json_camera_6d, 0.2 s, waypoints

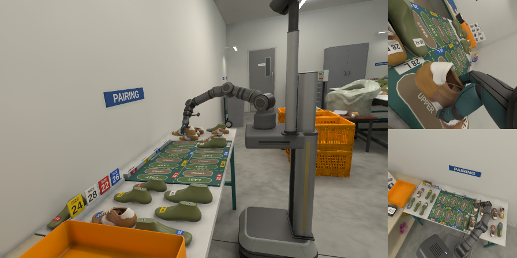R -69 19 1459, -15 94 31, -27 26 -93, 58, tips 13 7 105, 18 78 107, 4 77 105. Base. Camera 464, -9 -97 -24
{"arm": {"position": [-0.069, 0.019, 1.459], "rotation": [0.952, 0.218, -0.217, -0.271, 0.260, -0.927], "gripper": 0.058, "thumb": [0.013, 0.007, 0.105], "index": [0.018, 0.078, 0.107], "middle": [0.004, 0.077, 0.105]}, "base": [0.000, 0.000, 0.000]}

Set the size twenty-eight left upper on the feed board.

{"arm": {"position": [-0.066, 0.054, 1.468], "rotation": [0.954, 0.215, -0.211, -0.264, 0.260, -0.929], "gripper": 0.043, "thumb": [0.012, 0.019, 0.104], "index": [0.018, 0.076, 0.108], "middle": [0.004, 0.067, 0.104]}, "base": [0.000, 0.000, 0.000]}
